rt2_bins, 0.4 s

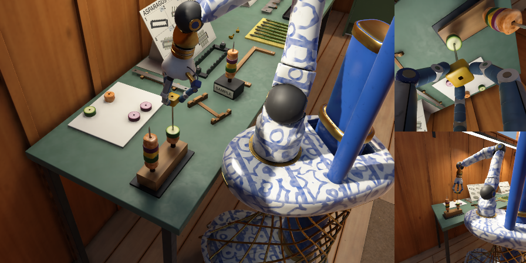R 347 -137 1050, 16 -9 -98, 95 -24 18, 35, tips 0 -26 146, 21 12 146, -23 12 146. Base. Camera 518 673 1676, -22 -70 -68, -96 27 3

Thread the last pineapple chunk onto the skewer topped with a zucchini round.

0 127 129 83 128 128 128 220 128 129 127 126 127 127 130 127 127 128 128 128
